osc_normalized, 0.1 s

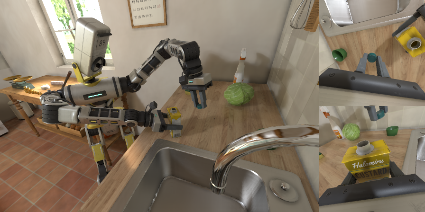R 430 342 62, 16 94 -31, 99 -17 0, 73. L 489 420 162, 20 14 -97, -90 -36 -24, 26. Camera 913 117 462, -83 25 -50, 34 93 -9

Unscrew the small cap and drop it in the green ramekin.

[0.000, 0.000, 0.000, 0.000, 0.000, 0.000, -0.28, 0.062, 0.092, -0.015, 0.093, -0.034, -0.167, 0.63]
